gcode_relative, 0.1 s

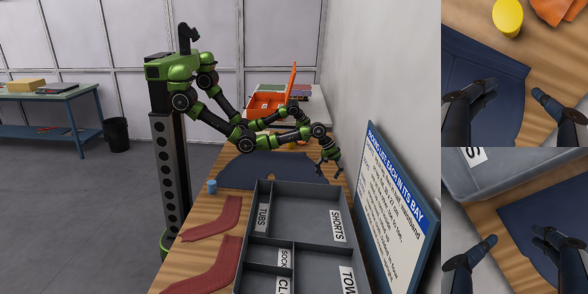R 795 -205 104, 0 0 -100, -96 29 0, 55, tips 0 -36 146, 12 36 147, -12 36 147. L 679 190 104, 0 0 -100, 94 35 0, 55, tips 0 37 145, 12 -35 146, -12 -35 146. Base. Camera 582 -1506 849, -22 88 -42, 97 22 -5

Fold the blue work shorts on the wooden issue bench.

T1 G91 G1 X0.1 Y-0.1 Z-4.8 A0.0 B0.0 C0.0 S55.4
T2 G91 G1 X-0.1 Y0.9 Z-4.6 A0.0 B0.0 C0.0 S54.9
